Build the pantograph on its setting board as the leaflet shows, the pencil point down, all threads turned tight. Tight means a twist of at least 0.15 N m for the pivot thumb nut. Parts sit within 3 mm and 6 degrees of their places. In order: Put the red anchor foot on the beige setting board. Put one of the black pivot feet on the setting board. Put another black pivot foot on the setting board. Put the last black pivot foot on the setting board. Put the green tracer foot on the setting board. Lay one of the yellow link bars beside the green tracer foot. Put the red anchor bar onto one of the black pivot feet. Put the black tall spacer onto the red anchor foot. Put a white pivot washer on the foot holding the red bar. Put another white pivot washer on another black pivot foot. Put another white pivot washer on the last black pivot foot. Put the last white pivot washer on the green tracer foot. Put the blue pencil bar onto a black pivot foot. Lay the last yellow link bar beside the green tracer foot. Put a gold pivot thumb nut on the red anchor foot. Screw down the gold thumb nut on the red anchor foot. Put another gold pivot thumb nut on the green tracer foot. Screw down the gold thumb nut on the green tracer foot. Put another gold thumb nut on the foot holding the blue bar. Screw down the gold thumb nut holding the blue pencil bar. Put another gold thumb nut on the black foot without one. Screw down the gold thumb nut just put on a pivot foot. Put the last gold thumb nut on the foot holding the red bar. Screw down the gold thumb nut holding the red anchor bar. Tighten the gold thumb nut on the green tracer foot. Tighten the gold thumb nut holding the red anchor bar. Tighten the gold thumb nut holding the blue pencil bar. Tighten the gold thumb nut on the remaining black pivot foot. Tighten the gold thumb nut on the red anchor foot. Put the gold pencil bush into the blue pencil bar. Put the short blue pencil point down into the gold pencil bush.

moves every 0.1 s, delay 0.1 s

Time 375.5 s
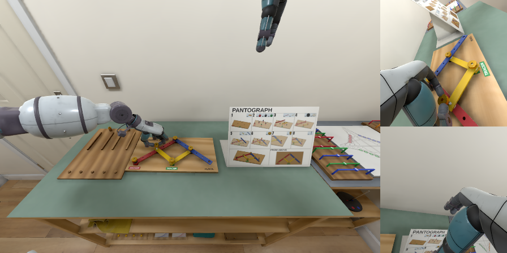C539 R552509359500600500545500589119t521486652i530630654m506630655e626498272 L454627367499600502406500467009t525463633i527424635m508444578e341544294

L500506499
L501506500
hold
hold
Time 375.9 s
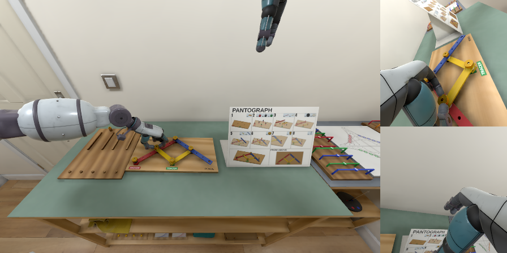C539 R552509359500600500545500589119t521486652i530630654m506630655e626498272 L454630366500600502406501467009t525463633i527424635m508444578e342544294

hold
hold
hold
L499502501
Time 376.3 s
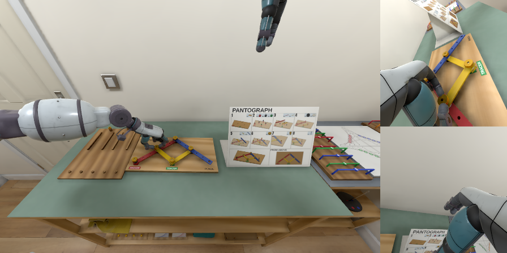C539 R552509359500600500545500589119t521486652i530630654m506630655e626498272 L454630366500600502406501467009t525463633i527424635m508444578e342544295

L499503501500502500500
L500503500500510500500
L501501500500520500500
L502501500500529501500
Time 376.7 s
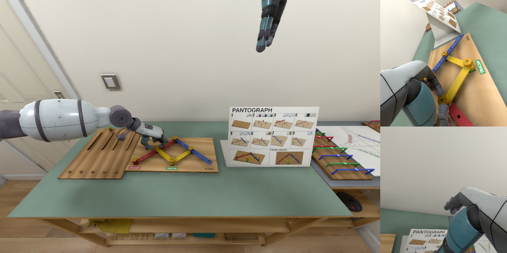C539 R552509359500600500545500589119t521486652i530630654m506630655e626498272 L453630366500600502403501475009t525463633i527424635m508444578e343544297

L502501500500535501500
L503501500500540501500e521501530
L503501499499545501500
L503501499499549502500
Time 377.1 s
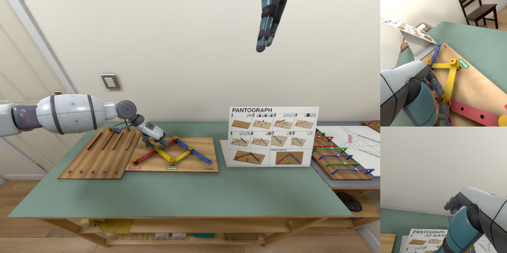C539 R552509359500600500545500589119t521486652i530630654m506630655e626498272 L454630366500600503403500524009t525463633i527424635m508444578e350545307

L502502498499551502500e536505540
L502502498500552502500
L501501498500552502500e537500536
L501502497500552503500
